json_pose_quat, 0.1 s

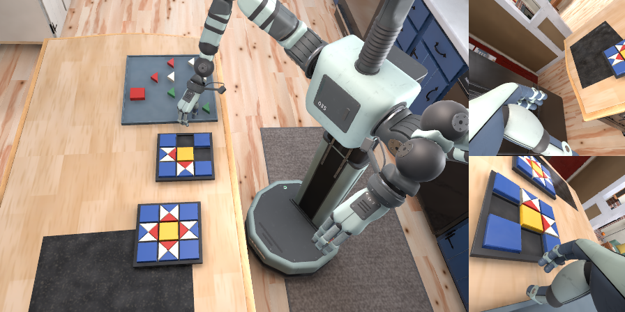R 425 -368 53, 1 2 -100, 95 32 1, 30, tips 12 18 105, 20 61 106, 5 61 105, -8 34 55. L 472 278 415, 0 0 -100, -100 0 0, 81, tips 13 10 103, 18 -89 104, 3 -89 105, -11 -90 102. Base. Camera 820 349 1021, -38 -42 -82, -82 57 8
{"right": {"position": [0.425, -0.368, 0.053], "rotation": [0.002, -0.583, -0.813, -0.011], "gripper": 0.030, "thumb": [0.012, 0.018, 0.105], "index": [0.020, 0.061, 0.106], "middle": [0.005, 0.061, 0.105], "ring": [-0.008, 0.034, 0.055]}, "left": {"position": [0.472, 0.278, 0.415], "rotation": [0.002, -0.706, 0.708, 0.001], "gripper": 0.081, "thumb": [0.013, 0.010, 0.103], "index": [0.018, -0.089, 0.104], "middle": [0.003, -0.089, 0.105], "ring": [-0.011, -0.090, 0.102]}, "base": [0.000, 0.000, 0.000]}

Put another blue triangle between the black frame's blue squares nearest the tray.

{"right": {"position": [0.390, -0.416, 0.053], "rotation": [0.002, -0.681, -0.732, -0.011], "gripper": 0.031, "thumb": [0.013, 0.018, 0.105]}}
